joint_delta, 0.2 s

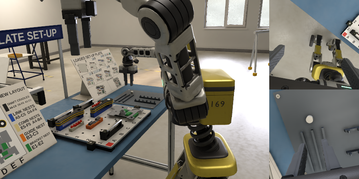R joints 71 97 -72 76 -88 90 -87, 300 -637 947, 0 0 -100, -92 40 0, 29. L joints -14 147 52 80 -34 114 -143, 334 226 1313, 0 0 -100, 0 -100 0, 110. Torso joints 389. Base. Camera 150 864 1403, 7 -95 -31, -100 -6 -4

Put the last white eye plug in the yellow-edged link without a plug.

R476493475429514456435500 L500499500500500500500500
